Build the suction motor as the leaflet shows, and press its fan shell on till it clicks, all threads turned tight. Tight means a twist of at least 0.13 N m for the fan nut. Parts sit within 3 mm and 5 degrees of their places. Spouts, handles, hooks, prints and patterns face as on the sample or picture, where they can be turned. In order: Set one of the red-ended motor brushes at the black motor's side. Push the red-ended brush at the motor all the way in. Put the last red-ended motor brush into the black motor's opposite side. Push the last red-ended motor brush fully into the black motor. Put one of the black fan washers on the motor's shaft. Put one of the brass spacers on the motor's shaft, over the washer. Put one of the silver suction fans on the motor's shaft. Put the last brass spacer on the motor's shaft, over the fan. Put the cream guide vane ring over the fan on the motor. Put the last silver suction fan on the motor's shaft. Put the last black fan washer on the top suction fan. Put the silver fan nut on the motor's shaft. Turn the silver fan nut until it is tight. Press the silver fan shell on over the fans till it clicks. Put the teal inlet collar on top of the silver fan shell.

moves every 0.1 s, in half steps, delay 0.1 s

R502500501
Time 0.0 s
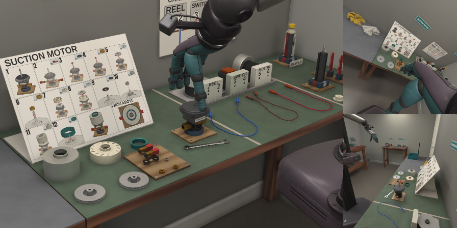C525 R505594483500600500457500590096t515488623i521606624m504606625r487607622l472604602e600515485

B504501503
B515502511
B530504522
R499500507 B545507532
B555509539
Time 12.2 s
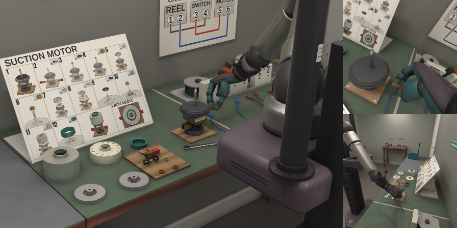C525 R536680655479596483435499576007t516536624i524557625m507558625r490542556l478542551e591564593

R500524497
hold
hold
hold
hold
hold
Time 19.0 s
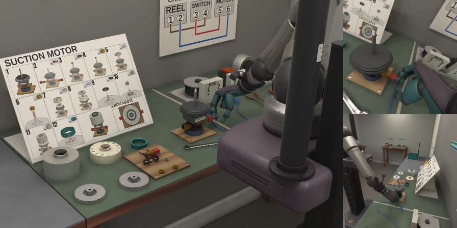C525 R540687652476595481438500579023t515528624i523565626m507566625r490540566l479539560e596568594

R484498482
Ri502501500
hold
hold
R502496501i502500500
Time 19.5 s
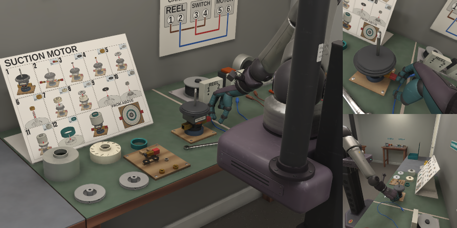C525 R538687650477595482439500579024t515528624i523566625m507566625r490540566l479539560e596568594

R513488510
R517458508i502499501e491470488
R517428495501498498500e492440471
R519422456i499499500e513426454
R523438416e540430442
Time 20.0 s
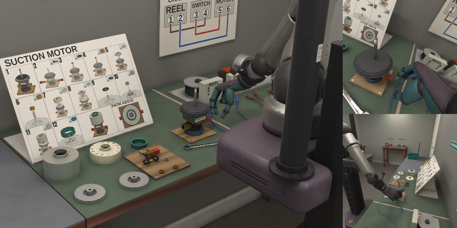C525 R540680651477595481438500578023t515528624i525566626m507566625r490540566l479539560e595564592

R528464383e568448436
R530484368e583468433
R520494361e590486433
R504498361e595502434
R474498365e589520448
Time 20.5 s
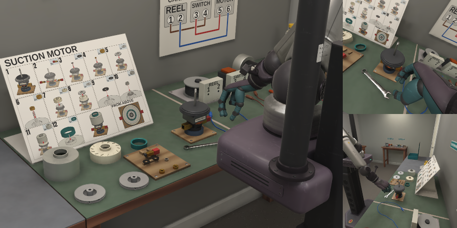C525 R545675628477596482438500578023t515528624i524565626m507566625r490540566l479539560e607554580

R442498379
R411498400501498498500
R389498421e533578526
R375498443
R365498458
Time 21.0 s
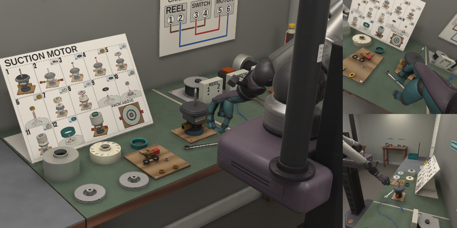C525 R532675608478596482437500578023t515528624i524565626m507566625r490540566l479539560e622563574

R361498470
R360498474e425570583
R359498476501500498500
R360500477
R368510478
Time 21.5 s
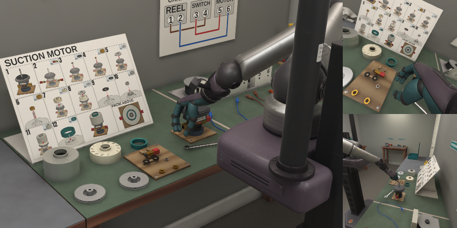C525 R504674602479596482437501578023t515528624i524565626m507566625r490540566l479539560e612578589

R384524480
R421538484503500500500
R457544490
R484534495
hold
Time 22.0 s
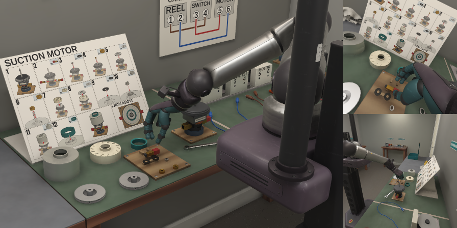C525 R487679599479596483437500577023t515528624i524565626m507566625r490540566l479539560e595590600

hold
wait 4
R501500498
R503500500
hold
hold
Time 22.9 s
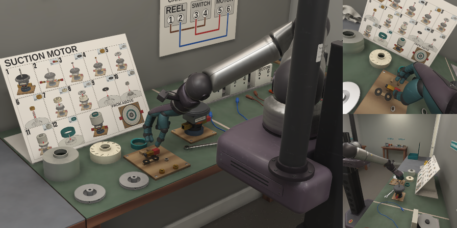C525 R486682599479596483437500578023t515528624i524565626m507566625r490540566l479539560e594593601

hold
R507512501501500498500
R512526501501502498500
R512534501
R509534502501502498500
R504530501
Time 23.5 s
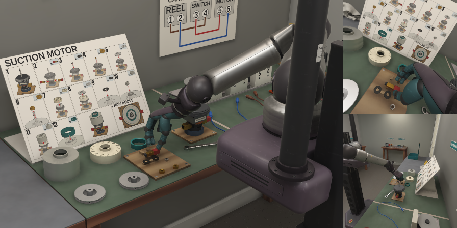C525 R487684600480596483437500578023t515528624i524565626m507566625r490540566l479539560e595595601

R503526500
R501518498
hold
hold
Rt500505500i500494500m500495500
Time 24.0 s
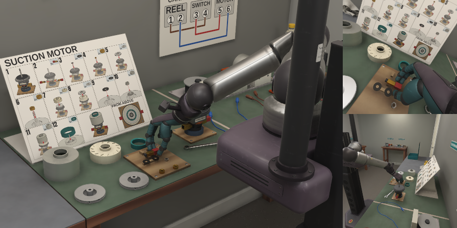C525 R488690600480597484438500578023t515528624i524565626m507566625r490540566l479539560e595600601

hold
Ri500494500m500495500
Rt500504500i500494500m500494500
Rt500499500i500496500
Rt500501499i499498499m500499499
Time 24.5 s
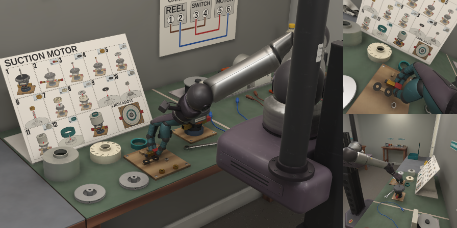C525 R488690600480597484438500578013t515532625i524559626m507560626r490540566l479539560e595600601

Rt501508497i499496498m499497497r500500499l500500499
Rt502516495i498494497m499494496r500500497l500500497
Rt502518494i498492497m499491496
Rt502516495i498491497r500500497l501500497
Rr500500497l501501497
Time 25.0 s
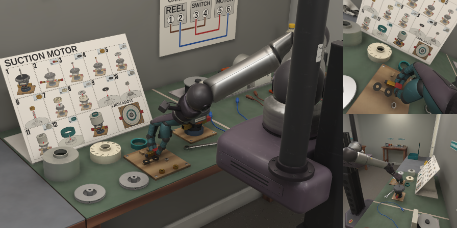C525 R488690600480597484438500578010t515533624i524558625m506559625r490540563l479539557e595600601

hold
Rt502516495m500493497r500500497l500500498
Rr500501497l500500498
hold
R501496498
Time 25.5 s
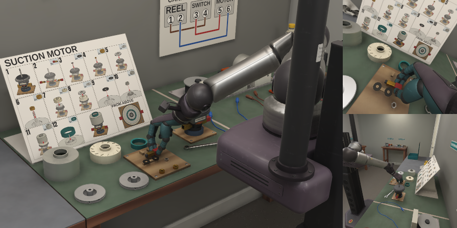C525 R488690600480597484438500578010t515533624i524558625m506559625r490540560l479540554e595600601

R502476501500494500500r500501498l500501498
R502458501500484500500
R504450508500464500500e479382491
R506458512500442500500r499501499l500501499
R506470518500428500500
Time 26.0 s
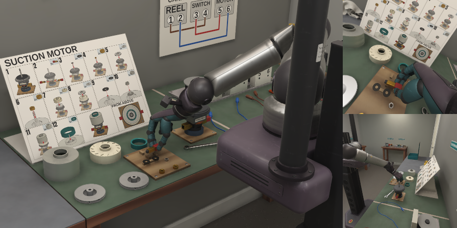C525 R488686600482597483432500573010t515533624i524558625m506559625r490541557l478541551e595592601

R506476525500422503500e328302457
R504478531502420504500e309340452
R505480532502418504500e330400458
R507484526500416503500e370456472
R513490523498416499500e400496488
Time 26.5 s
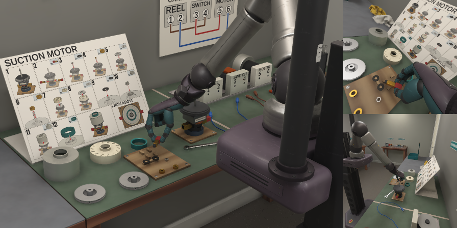C525 R489682605492597477405499530010t515533624i524558625m506559625r490542556l478542551e567560595

R514496521498416499500e407516493
R514496521498416499500e401526494
R512498520498416499500e391534491
R510496520500416500500e387540485
R508496519500416500500e394548486
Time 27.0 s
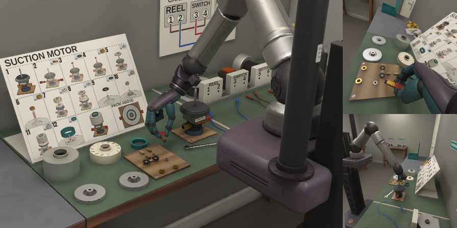C525 R492681609504597475402499479010t515533624i524558625m506559625r490542556l478542551e547561592

R508496519500416500500e400556485
R508496519498416499500e402562482
R510496520498416499500e403564475
R510496520498416499500e402568469
R511496519500416500500e407568466
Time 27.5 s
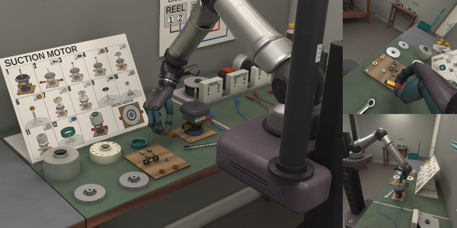C525 R494681614517597482429499429010t515533624i524558625m506559625r490542556l478542551e527571589

R509496517500416500500e419564464
R509498517500416500500e432560467
R511498519498416499500e437560466
R512498520498416499500e438556459
R512498520498416499500e439550455
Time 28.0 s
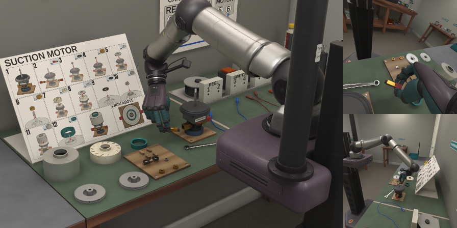C525 R496680619524597495485499401010t515533624i524558625m506559625r490542556l478542551e512582582

R511500519500416500500e438542446
R511504519500418500500e438540439
R512512517498424499500e444544441
R510524513498438499500e455544447
R507536508498456499500t501516495r500501500e470546467
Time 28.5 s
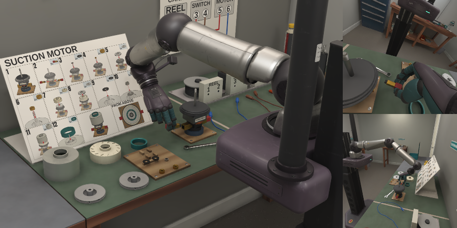C525 R498681623524597507535498406010t515533624i524558625m506559625r490542556l478542551e500591571

R505530504
hold
R503506500502496501500
hold
hold
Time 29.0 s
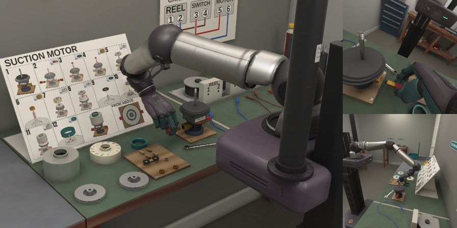C525 R498686625522597512557497418010t515533624i524558625m506559625r490543556l478542551e496596567

hold
R506500505500500497500
R513500510498502496500
R517502514
R519500515
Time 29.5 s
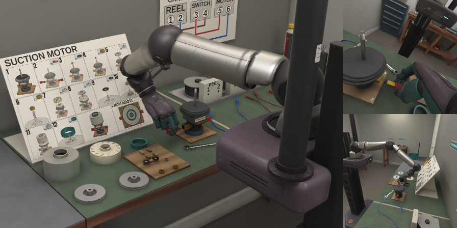C525 R499686625523597512557497418010t515533624i524558625m506559625r490543556l478542551e496597567

R519500512
R517498511
R517498511
R517498511e502512504
R519498512501500498500e500516503
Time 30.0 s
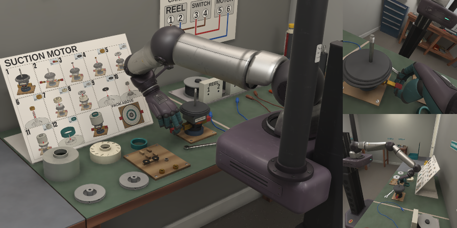C525 R502686627523597511556496417010t515533624i524558625m506559625r490543556l478542551e497598570

R520500513e500518500
R520500513
R520500513
hold
hold
